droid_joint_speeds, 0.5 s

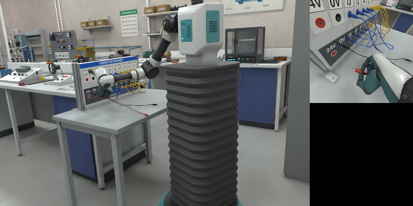R joints 6 35 79 -3 -100 151, 334 -604 875, 29 -34 -89, -86 -50 -9, 0, tips 18 36 105, 19 58 107, 7 45 63, -10 43 55, -22 42 50. Torso joints 432. Base. Camera 978 1039 1256, -53 -81 -25, -83 56 -6

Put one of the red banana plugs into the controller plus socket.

[0.23, 0.16, -0.45, 0.36, 0.24, 0.07, 1.00, -0.001, 0.003, 0.000, 0.000, -0.004, -0.003, 0.000, 0.000, 0.000, 0.000, 0.000, 0.000, 0.000, 0.000, 0.000, 0.000, 0.000, 0.000, 0.000]
